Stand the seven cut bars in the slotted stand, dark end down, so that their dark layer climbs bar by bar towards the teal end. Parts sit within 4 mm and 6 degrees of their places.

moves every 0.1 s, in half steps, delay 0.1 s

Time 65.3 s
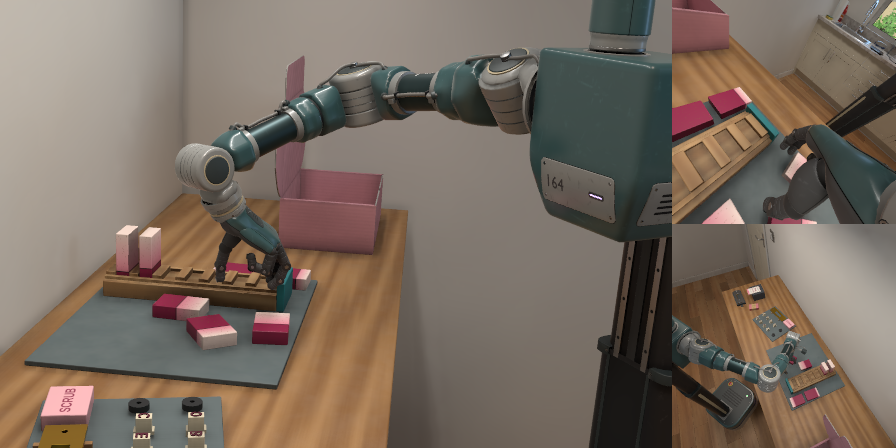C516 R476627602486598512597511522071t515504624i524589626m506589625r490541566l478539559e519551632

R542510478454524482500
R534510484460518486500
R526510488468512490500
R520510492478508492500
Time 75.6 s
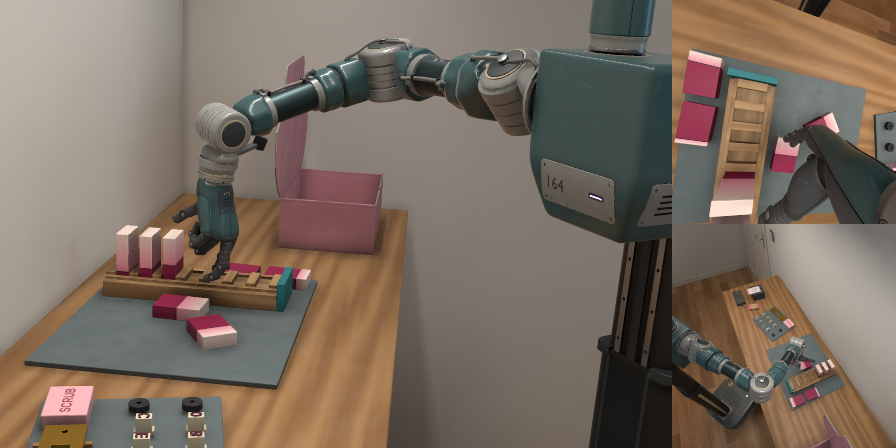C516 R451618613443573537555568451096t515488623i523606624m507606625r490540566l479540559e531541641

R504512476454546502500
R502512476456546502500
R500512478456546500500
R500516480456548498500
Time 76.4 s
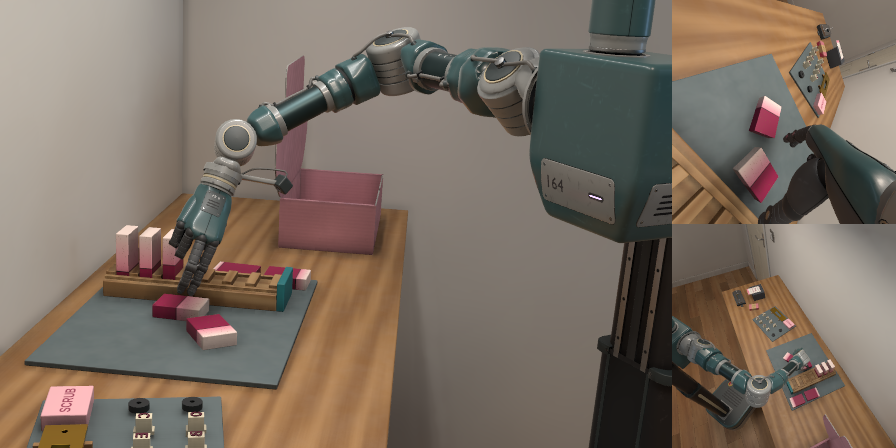C516 R451625603463592516498516401096t515488623i523606624m507606625r490540566l479540559e535537643

R498516488480524500500
R496518490486516500500
R498514492494508500500
R500506494498504500500
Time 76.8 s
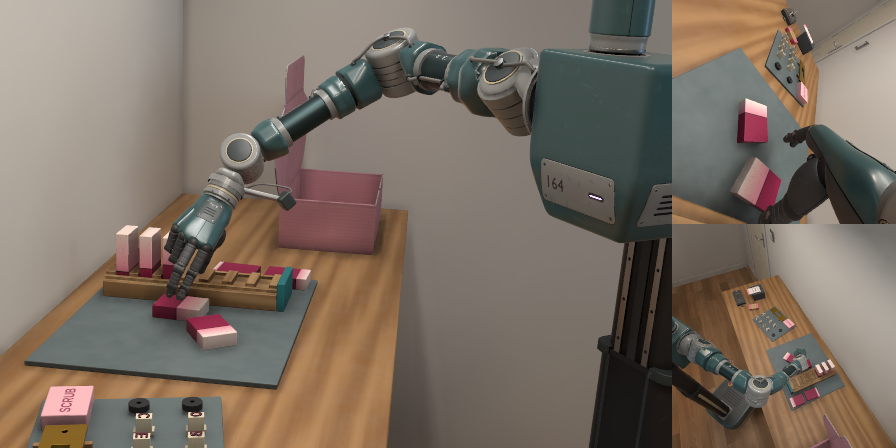C516 R450629600467594508479501402096t515488623i523606624m507606625r490540566l479540559e534538643

hold
R504496498
hold
hold
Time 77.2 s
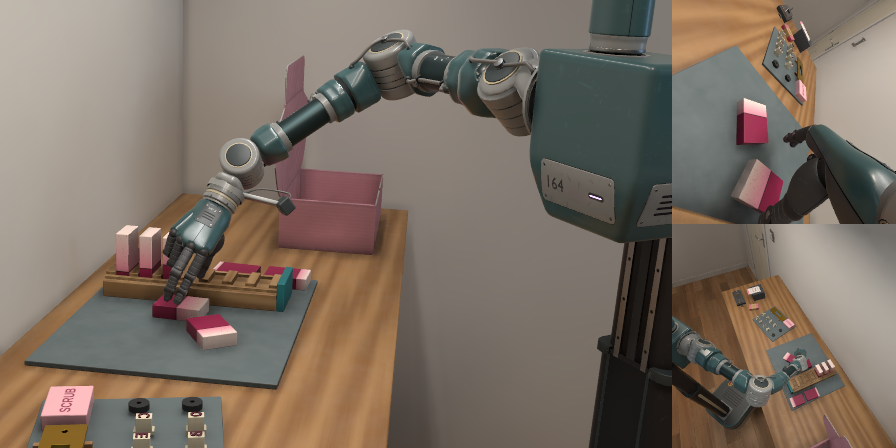C516 R450630600467594507478500403096t515488623i523606624m507606625r490540566l479540559e534539643

hold
R500496496
hold
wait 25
R496510498
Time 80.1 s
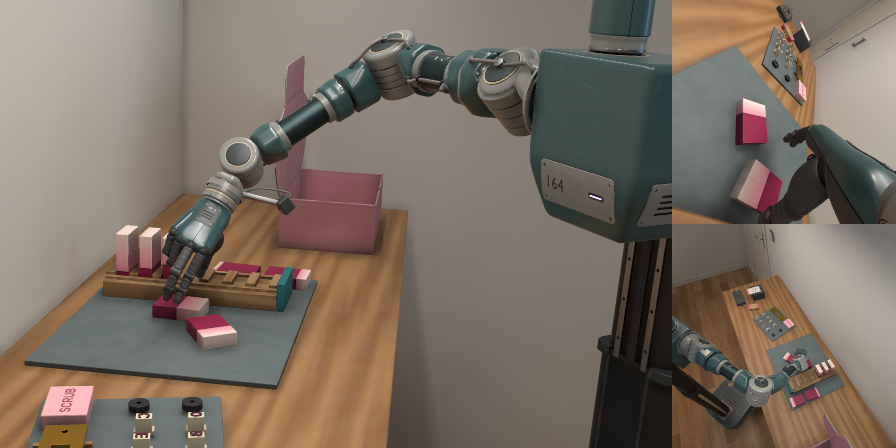C516 R450630600467594507478500403096t515488623i523606624m507606625r490540566l479540559e534539643

R490524498
R490532498
R496532500
R502528500
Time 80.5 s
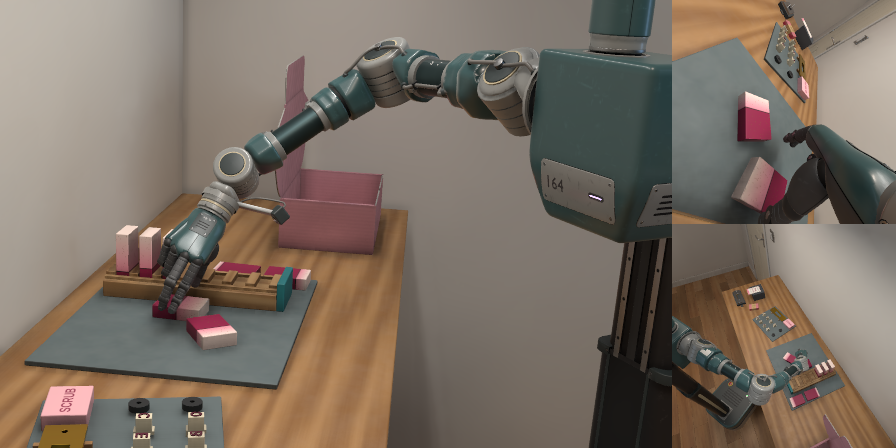C516 R448635600467594507478500402096t515488623i523606624m507606625r490540566l479540559e531542641

R504522500
R504514498
R502510498
R502504498
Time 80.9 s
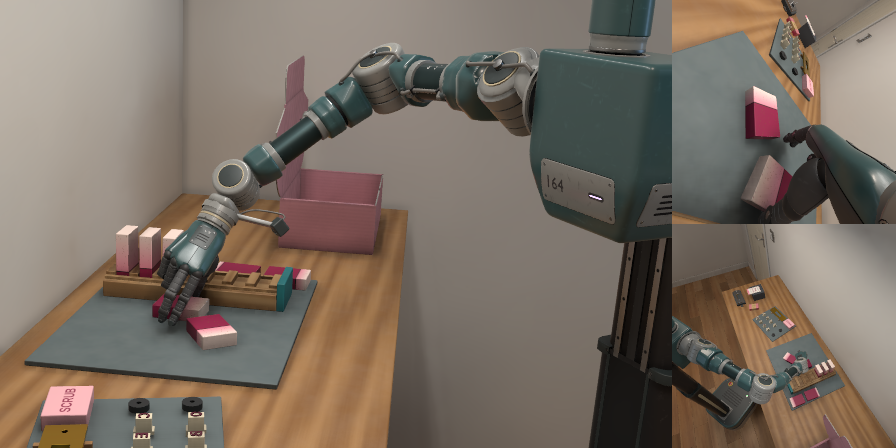C516 R448640600467594507478500402096t515488623i523606624m507606625r490540566l479540559e530545640

hold
Rt500509502i500497501m500497500
R502500500t500515502i500492501m500492500
Rt500512502i500489501m500488500
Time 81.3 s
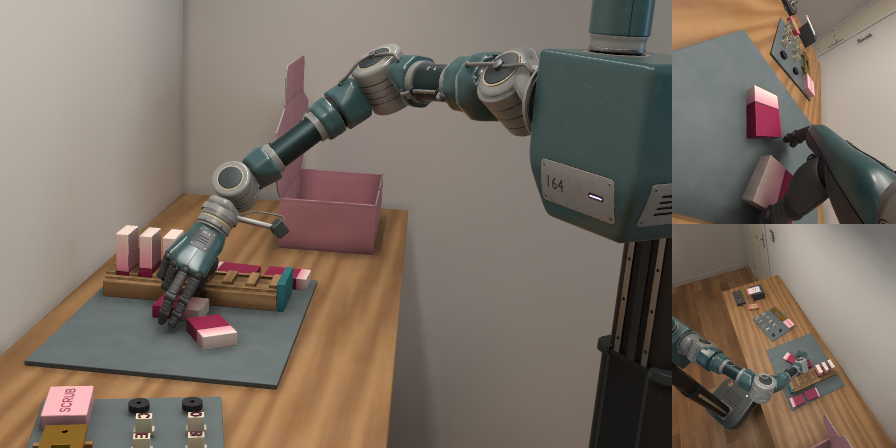C516 R448640600467594507478500403096t515491623i523604625m507605625r490540566l479540559e529545640

Rt500502501i500488500m500488500
Ri501490500m500488500
Ri501489500m500488500
Rt500498500i500489500m500488500
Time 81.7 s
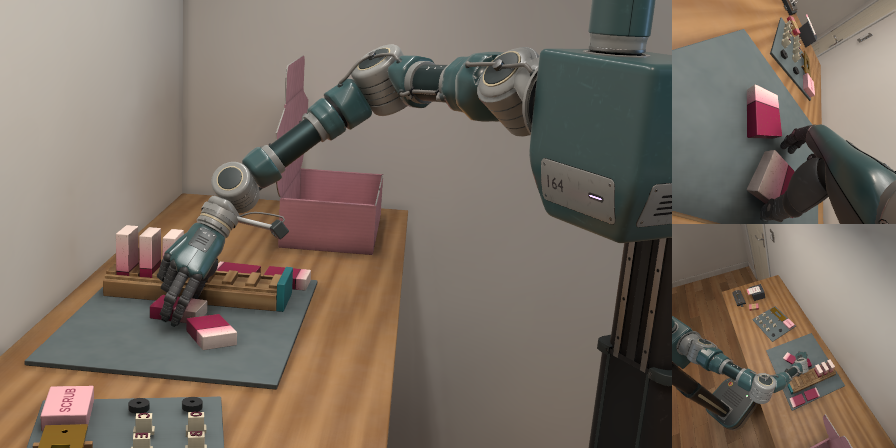C516 R448641600467594507478500403079t515496625i524589626m506590625r490540566l479540559e529545640

R504498498i500489500m500488500
Rt500504501i500501500m500499500
Rt500514501i500499500m500498499r500501498l500500499
Rt500503500i500497500m500498500r500500501l500499500
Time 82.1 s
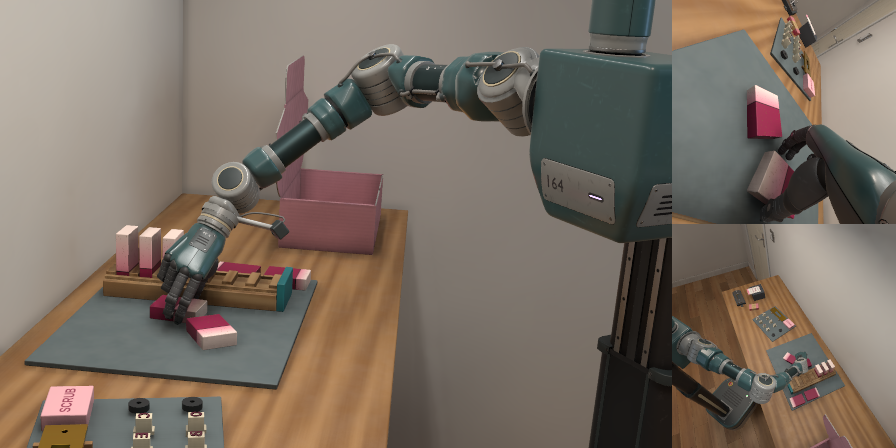C516 R448641600467594507478500402069t515496625i524581626m506580625r490540566l479540559e529545640

Rt500498500i500498500m500498500r500500501
Rt500504500i499494499m500494499r500500499l500500499
Rt501518501i499491499m500490498r500500497l500500497
Rt500496499i500498500m500499500r499500500l500500501
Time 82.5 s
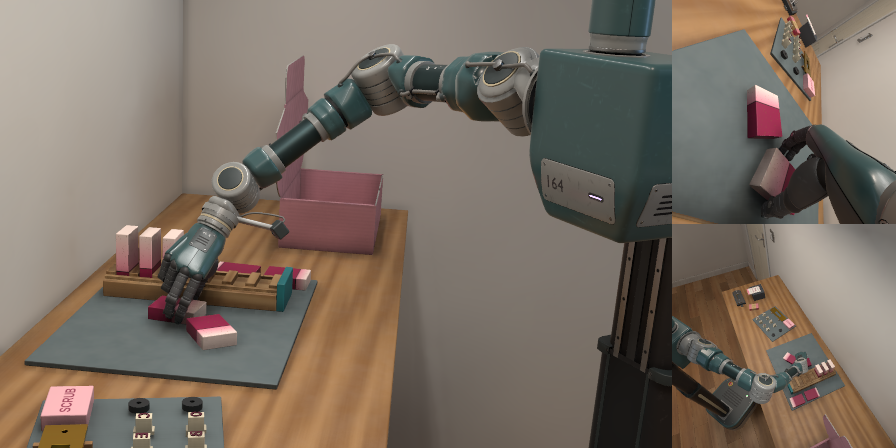C516 R448641600467594507478500403059t515502626i523576625m506576625r490540565l479539559e529545640

Rt500493499i501500500m500501501r500500502
Rt500502500i500496499m500497499r500501500l500500501
Rt501517500i499492498m499492498r500500497l501500497
Rt501522500i499490498m499490497r500500497l501500497
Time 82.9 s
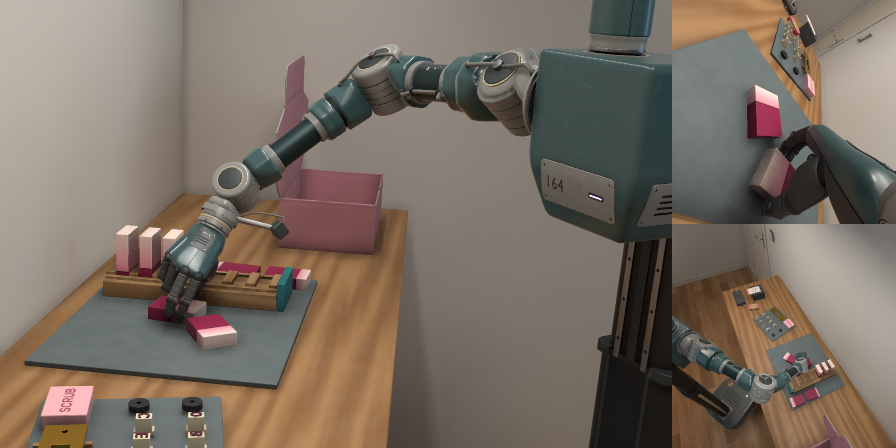C516 R448641600467594507478500402056t515502626i524573625m506573624r490541565l479539559e529545640

Rr500500497l501501497
Rt500518499i499489498m500490498r500500497l501501497
hold
R502498498r500500497l500500498
R502500498t500520499r500501497l500500498
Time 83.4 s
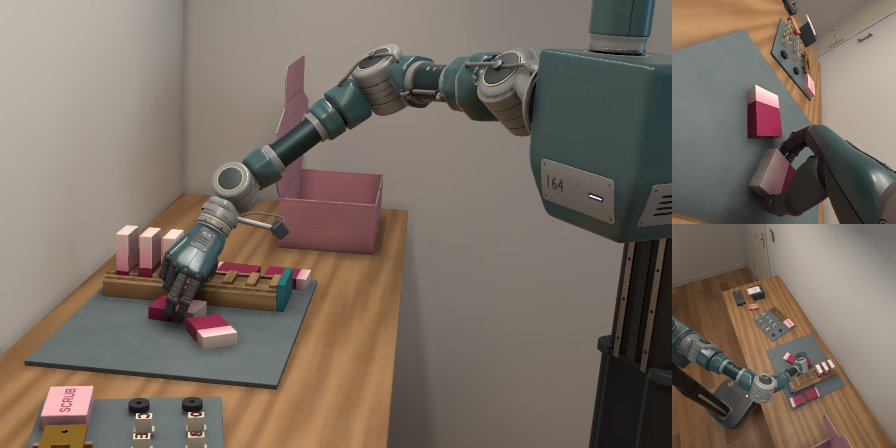C516 R448641600467594507478500402052t515504625i523571625m506571624r490540561l479540555e529545640

hold
R504502500
Rr499501498l500501499
R504502502
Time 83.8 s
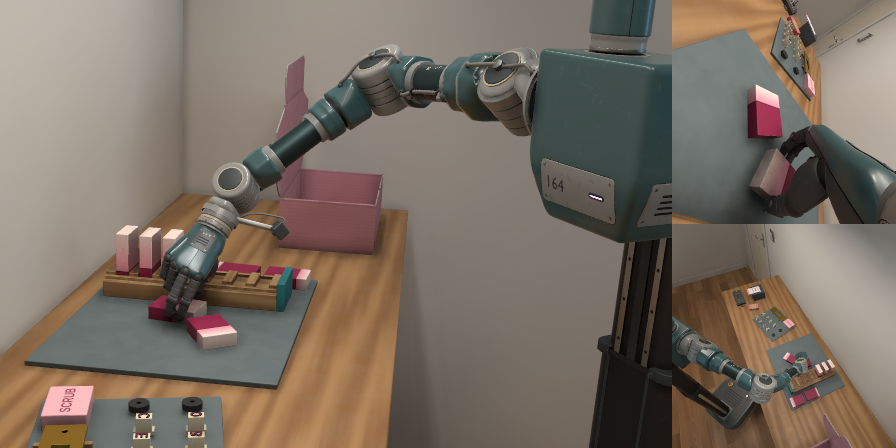C516 R448641600467594507478500403052t515504625i523571625m506571624r490541558l479540553e529545640

R506504504
Rr500501499l500501499
R508504506
R508504508
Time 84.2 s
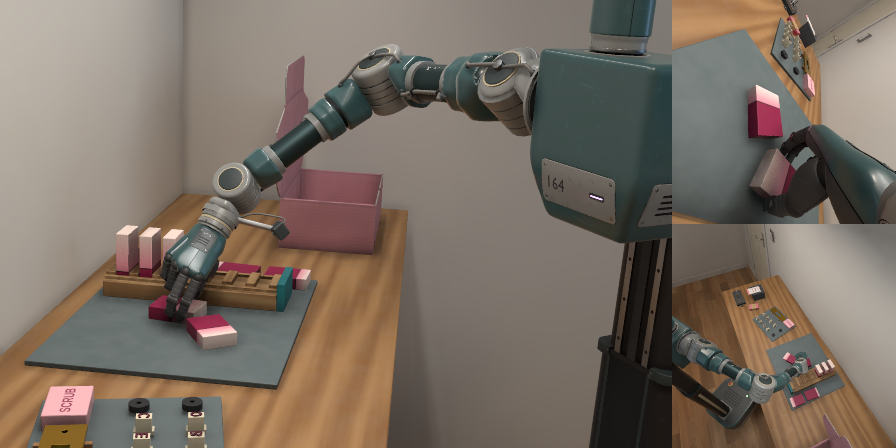C516 R448641600467594507478499403052t515504625i523571625m506571624r490542556l478541551e529545640

R510504508
R510504508
hold
R508504506
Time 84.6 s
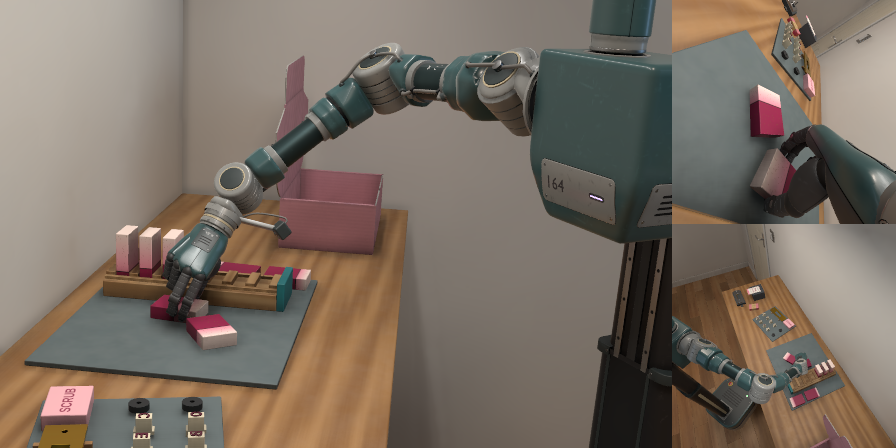C516 R449641601466594507478499403052t514505625i523571625m506571625r490542556l478542551e530545640

hold
R506504504
R504504502502500498500
hold
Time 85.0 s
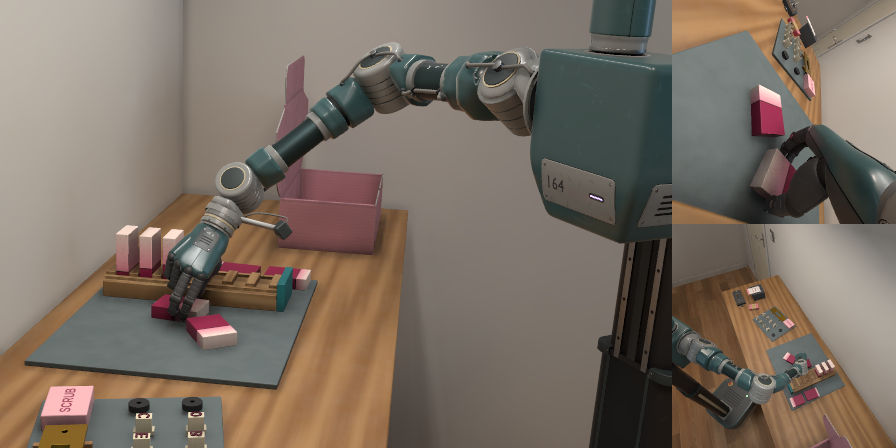C516 R449641601467594507478499403052t514505625i523571625m506571625r490542556l478542551e530545640

hold
R506502506t502515500i500493499m500493498
R508502510t501505500i500498499m500497499
R508500510t500499500i500501500m500501500
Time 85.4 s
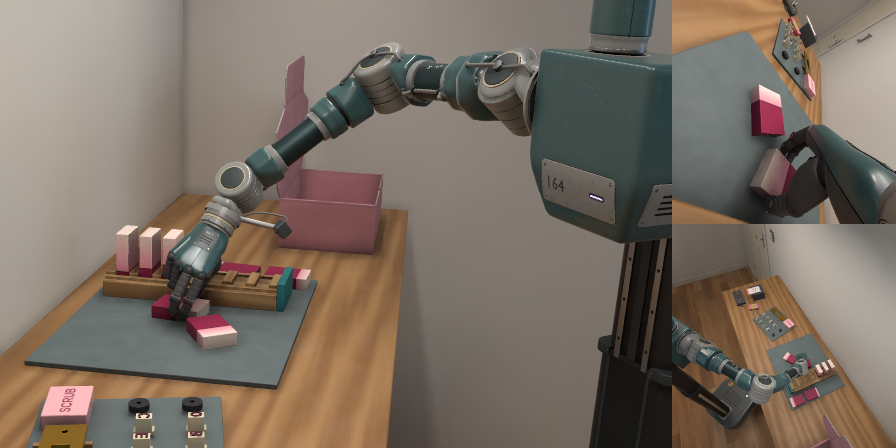C516 R449641602467594507478500403052t515504625i523572625m506571625r490542556l478542551e530545640

R506500508t499498500m500501500
Rt499498500i500501500m500502500
R504500500500502500500t500498500i500502500m500502500
hold
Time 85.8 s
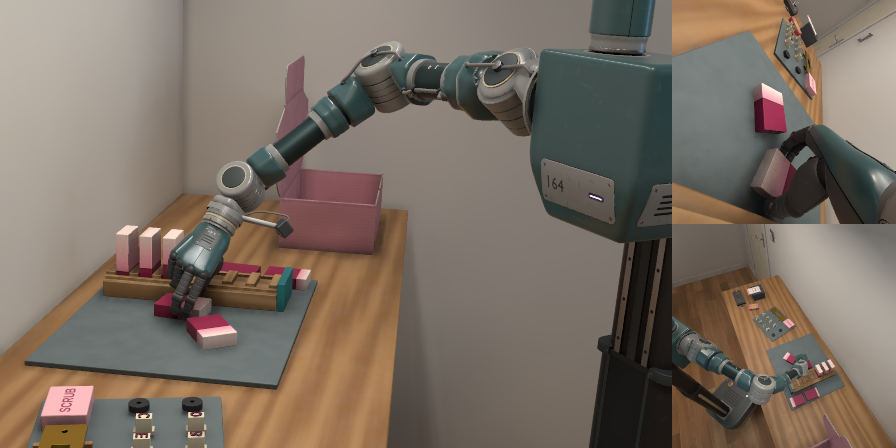C516 R450641603467594508478500403057t514502625i523573625m506574625r490542556l478542551e531544641

Ri500503500m500502500r500500501l500500501
Ri500502501m500502501r500498510l501497509
R502498498500498500500t501506500
R502500498t501509499
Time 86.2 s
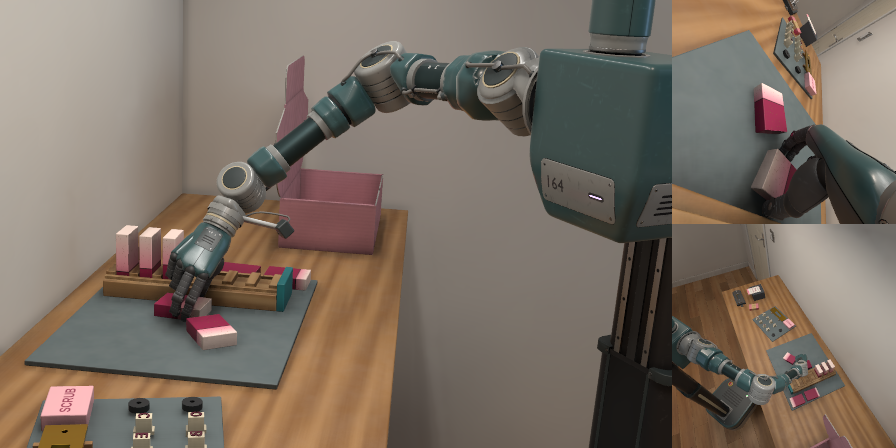C516 R450641603467594508477500403061t514501625i523576625m506576625r490541561l479539556e531544641

Rt501509499l500500502
Rt500498500i500498499m500498499
Rt500505501i500493499m500493498r500500498l500501498
Rt500514500i499489498m500489497r500500497l501500497
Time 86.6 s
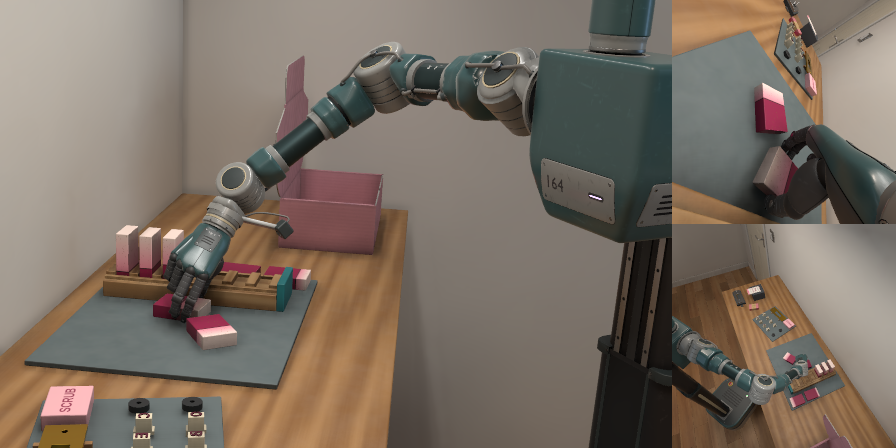C516 R450642603467594507478500402056t515505624i523576625m506576625r490540566l479539560e530544641

R502494496t501520499i499489498m500490497l501500497
R502490496t501522498i499488498m500489497r500500497l501501497
R500486494t501523498i499488498m500488497r500500497l501500497
R500482494l500500498
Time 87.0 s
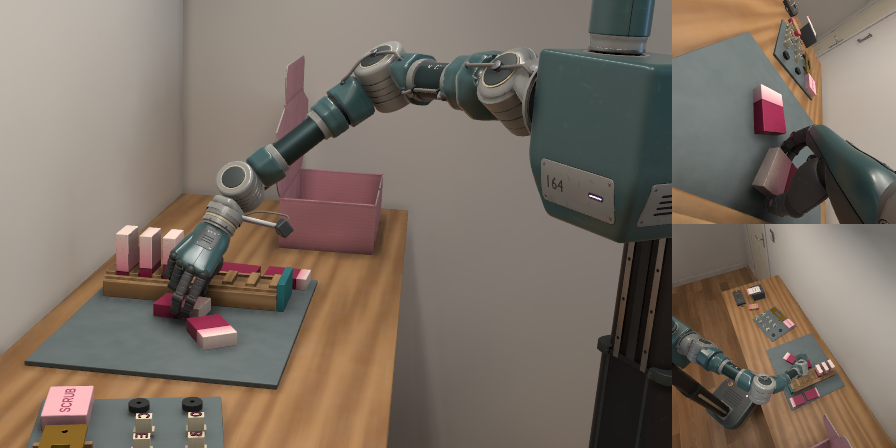C516 R450641603468594507478500402052t515506625i523573625m507573624r490540562l479539556e530544641

R502478494r500500497l500500498
R502476494
R502484496m499489497r500501497l500501498
hold
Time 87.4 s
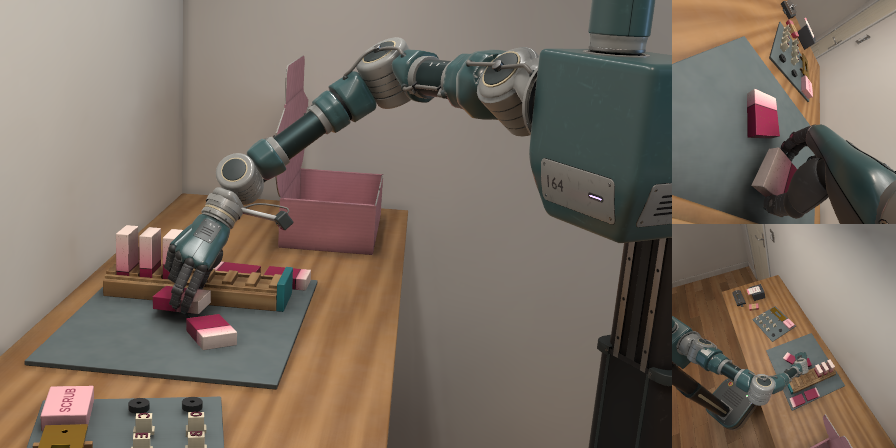C516 R450637602467594507478500402052t515506625i523573625m507573625r490540559l479540554e531542641

hold
Rr500501498l500501499
hold
R504492500504496502500
R506484502506490504500r499501499l500501499
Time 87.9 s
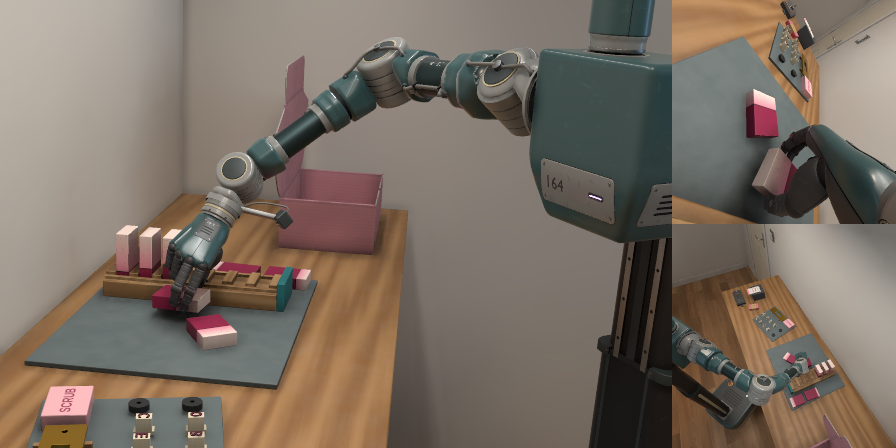C516 R450637602467594507478500402052t515506625i523573625m506573625r490542556l478541552e532542641

R506476504510484504500
R508478506516474506500
R508480510522466508500
R508480514528458510500
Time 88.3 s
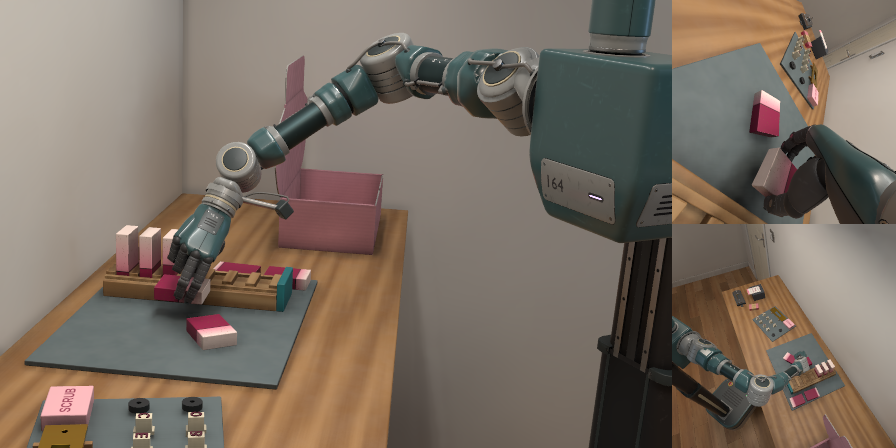C516 R450633603462592511493509401052t515506625i523573625m506573625r490542556l478542551e533540642

R508478516534454512500
R508478516538450512500
R508478518540450510500
R508478522540450508500
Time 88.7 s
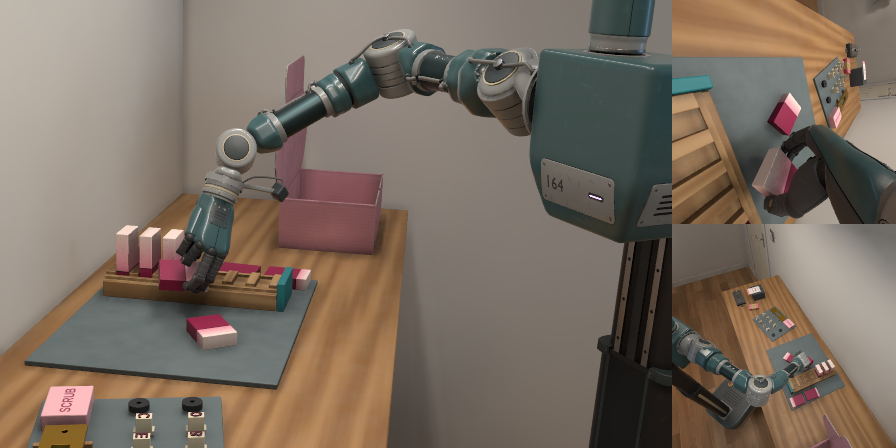C516 R451628607449584517526534409052t515506625i523573625m506573625r490542556l478542551e534538643

R508480524542450506500
R508480524544450506500
R506480524544450504500
R506482524544452504500
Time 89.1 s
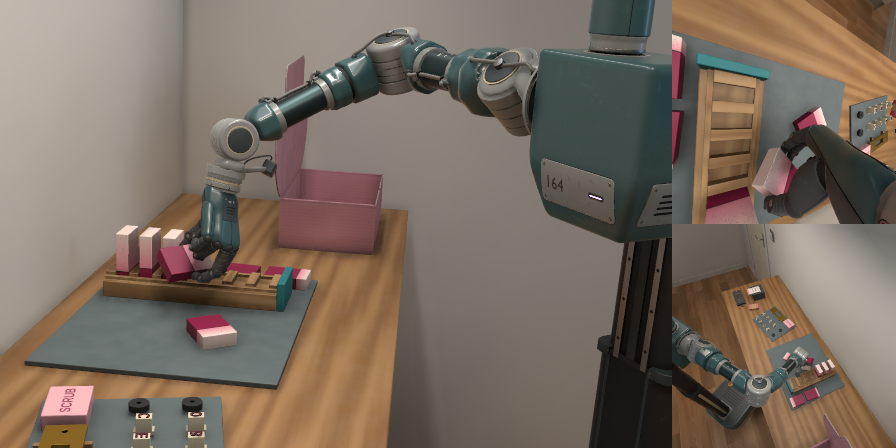C516 R451624613438575521552560439052t515506625i523573625m506573625r490542556l478542551e534537643

R506484524544454502500
R506484524546454502500
R504484524548454500500
R504486524548454500500
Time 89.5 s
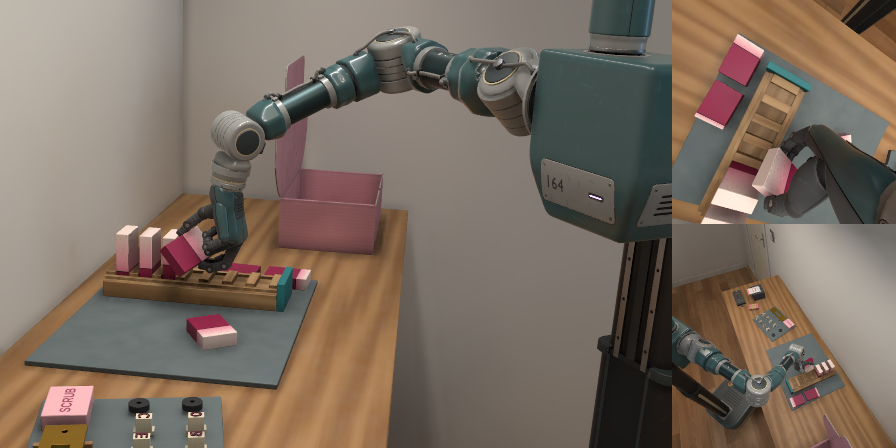C516 R451620619429567521565574483052t515506625i523573625m506573625r490542556l478542551e535537643

R504488522548456500500
R504488522548456500500
R504490522548458498500
R504490522550458498500
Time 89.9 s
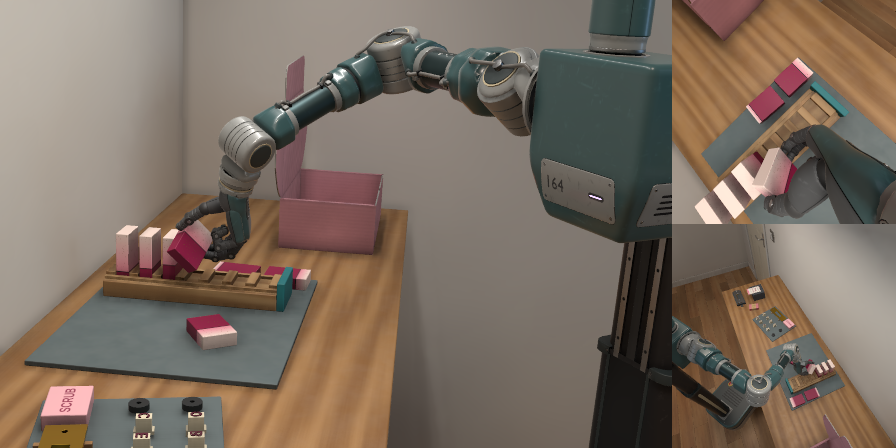C516 R451618624422560518562571532052t515506625i523573625m506573625r490542556l478542551e534537643

R502492518550458498500
R502494518550458498500
R502496516550460498500
R502498516552460498500
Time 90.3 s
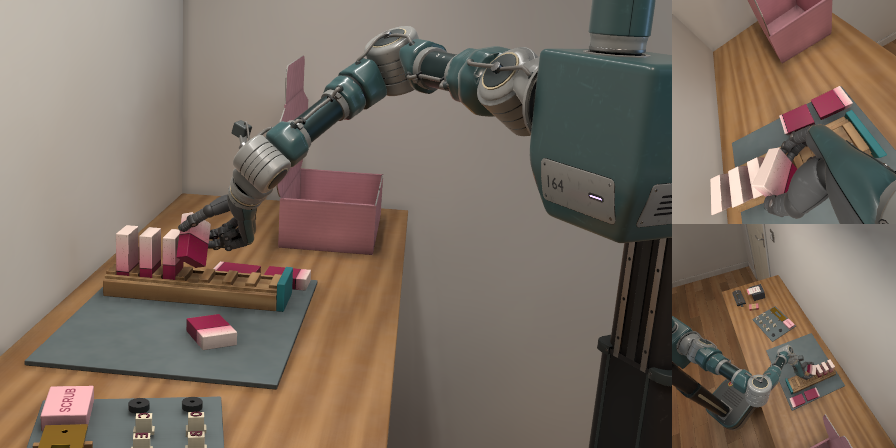C516 R451617628418555514546551572052t515506625i523573625m506573625r490542556l478542551e534537643

R500498512550462498500
R500500510544466500500
R498502508538470500500
R498502508532476500500
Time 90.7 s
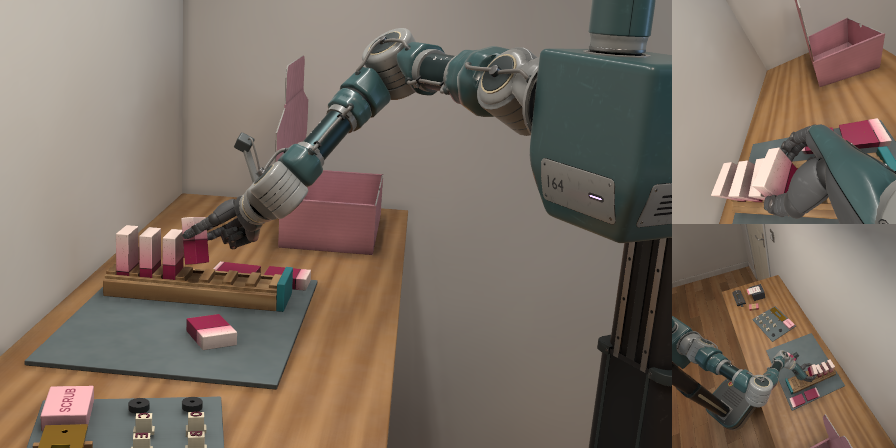C516 R450617631415552509524521595052t515506625i523573625m506573625r490542556l478542551e534538643

R498504506522482500500
R498506502514488500500t503523498r500501500
R498504500508494500500
R502502498
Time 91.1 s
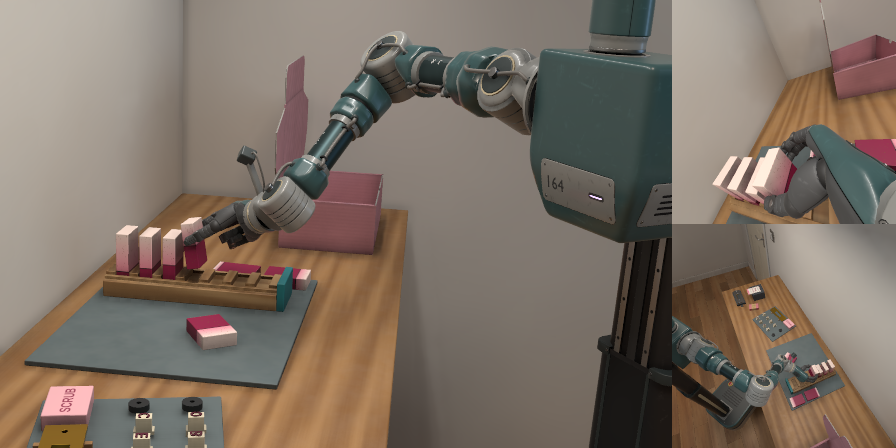C516 R449618632414551507511506599052t515506625i523573625m506573625r490543556l478542551e533540642

hold
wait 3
R502498500
R502498502
hold
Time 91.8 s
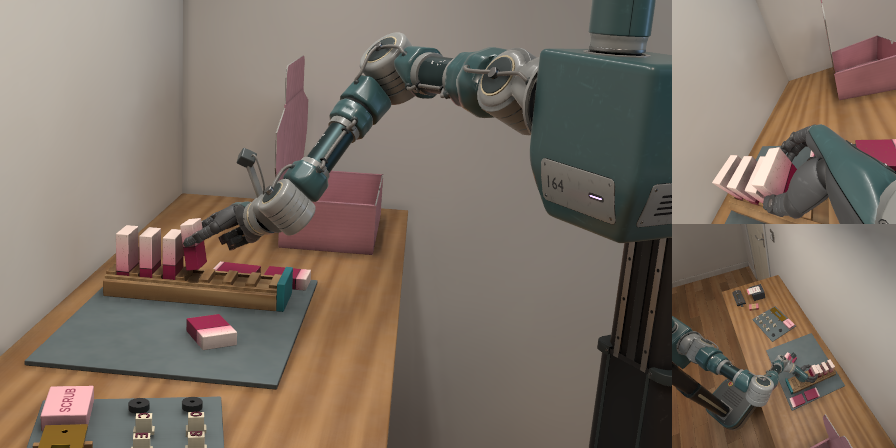C516 R449618632414551507511506599052t516506625i523573625m506573625r490543556l478542551e533540642

Rt500523498
hold
hold
R504506498502500502500
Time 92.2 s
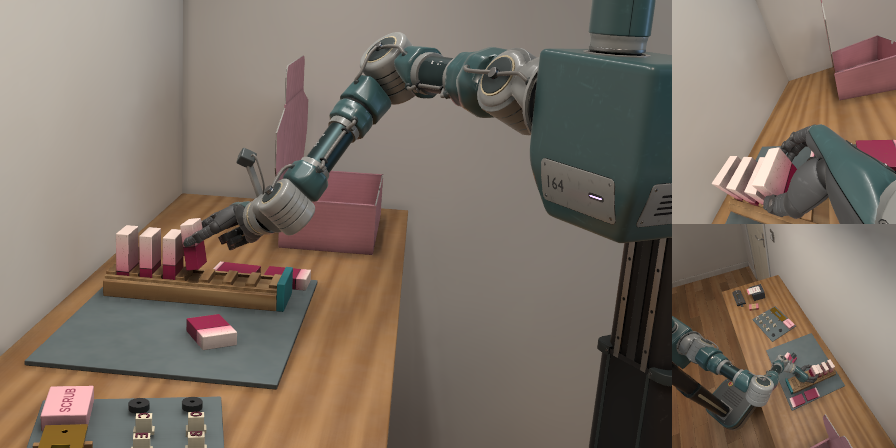C516 R449619632414551507512506599052t515506625i523573625m506573625r490543556l478542551e533540642

R504514498
R500514500
R498506500500500502500
R500506498500500506500
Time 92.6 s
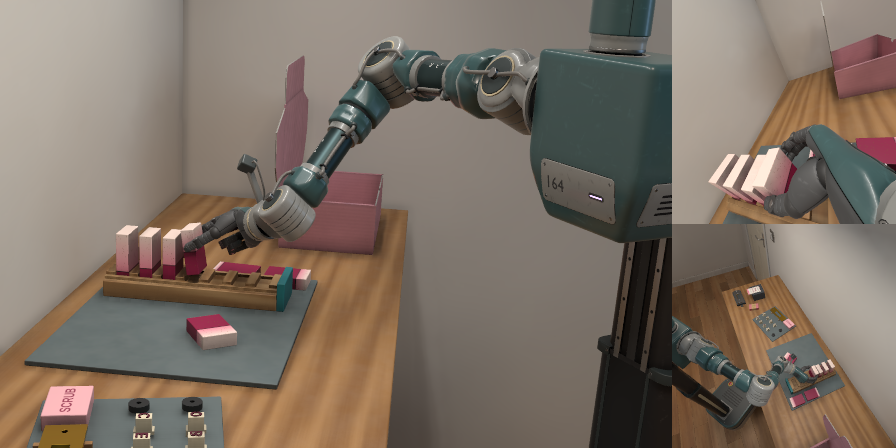C516 R449621632414550507511505599052t515506625i523573625m506573625r490543556l478542551e532542642

R504506498502500508500
R508506500502500510500
R510506502502500512500
R512508502502500512500
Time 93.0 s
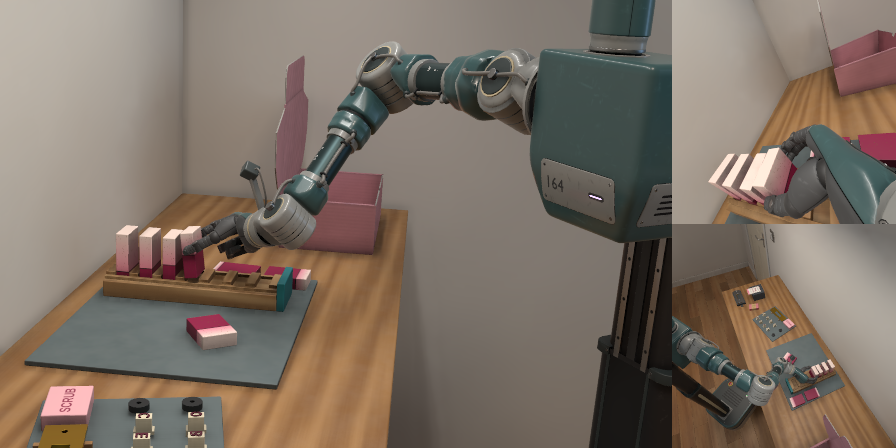C516 R449622632411546508511505599052t515506625i523573625m506573625r490543556l478542551e532545641

R512508498506500510500
R508508494510500510500
R506506492510502508500
R506504494506502506500
